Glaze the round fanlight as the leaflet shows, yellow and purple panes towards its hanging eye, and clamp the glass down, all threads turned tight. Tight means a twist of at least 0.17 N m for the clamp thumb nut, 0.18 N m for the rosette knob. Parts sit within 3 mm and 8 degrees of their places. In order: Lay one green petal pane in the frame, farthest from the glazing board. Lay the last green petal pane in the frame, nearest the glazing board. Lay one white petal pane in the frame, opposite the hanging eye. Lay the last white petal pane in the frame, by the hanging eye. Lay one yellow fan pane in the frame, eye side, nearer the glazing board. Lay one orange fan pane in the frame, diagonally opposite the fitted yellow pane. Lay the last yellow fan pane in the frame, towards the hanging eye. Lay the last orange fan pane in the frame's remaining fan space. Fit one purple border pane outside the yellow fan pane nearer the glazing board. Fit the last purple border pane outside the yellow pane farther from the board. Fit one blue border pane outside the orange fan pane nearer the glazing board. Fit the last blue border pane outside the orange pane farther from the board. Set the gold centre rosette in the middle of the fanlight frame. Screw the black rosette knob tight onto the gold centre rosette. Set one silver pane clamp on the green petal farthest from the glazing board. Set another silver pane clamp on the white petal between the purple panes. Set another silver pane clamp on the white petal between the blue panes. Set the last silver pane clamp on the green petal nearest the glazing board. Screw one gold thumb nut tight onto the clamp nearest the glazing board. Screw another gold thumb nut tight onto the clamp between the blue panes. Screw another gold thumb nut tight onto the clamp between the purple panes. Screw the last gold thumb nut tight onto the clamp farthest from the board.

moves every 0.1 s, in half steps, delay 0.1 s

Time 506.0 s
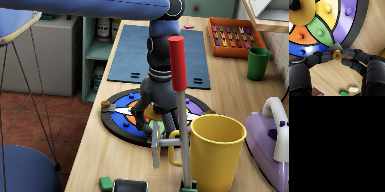C527 R521665511500600500570500428027t500476658i515527660m485523660e417563489

Rt500500501
R499496503
hold
hold
R499490503t500494500i500505500m500506500e503494501
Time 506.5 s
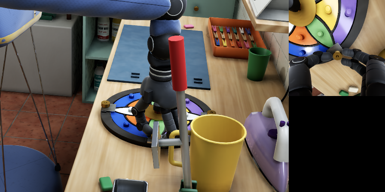C527 R521665511500600500570500428025t500476659i515523660m485523660e417563489

R499480503t500488502i500514504m500514504e503482503
R499466503t500485509i500522516m500522516e502466505
R499458507t500484516i500517516m500517516e501460506
R500446520t500489513i500510511m500510511e505446511
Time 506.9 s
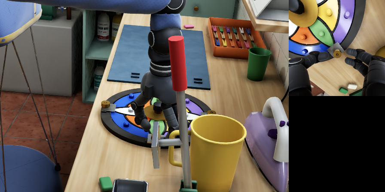C527 R521661511500600500570500428054t500463664i515540670m485540670e417558490

R500440535i500503503e509434516
R501438556t500496503i500501501m500501501e516428521
R502442573t500498500e523444522
R505444588t500500499e529452524
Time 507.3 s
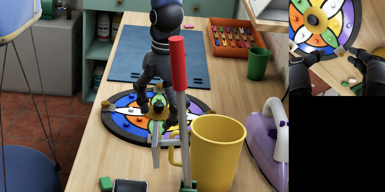C527 R522649520500600500570500428070t500453676i515546676m485546677e418545493

R504448592t500500499e530448528
R506452585e528448529
R503460571
R502472552
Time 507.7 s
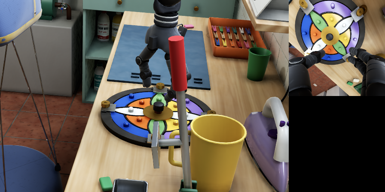C527 R523639538500600500570500428070t500453675i515546677m485546677e423533498

R500482533
R498490516
R499494507
hold
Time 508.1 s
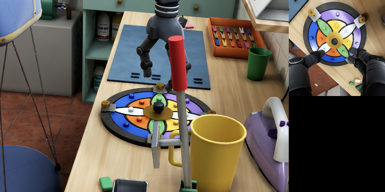C527 R523636543500600500570500428070t500453675i515546677m485546677e426531500

hold
hold
hold
hold
